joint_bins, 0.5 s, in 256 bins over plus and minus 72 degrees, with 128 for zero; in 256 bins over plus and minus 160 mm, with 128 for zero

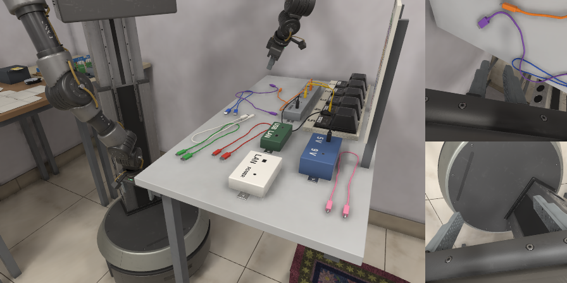R joints 21 -3 -124 37 -27 -15 8, 130 -71 506, -20 6 -98, -76 -64 11, 110. L joints 79 83 -118 111 -84 -6 -28, 156 578 929, -51 10 -85, 45 -81 -37, 23. Torso joints 858. Base. Camera 1084 -253 1239, -76 43 -48, 51 86 -4

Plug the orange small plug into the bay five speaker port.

129 129 129 130 128 127 128 255 140 115 100 127 129 118 90 54 126 128 128 128
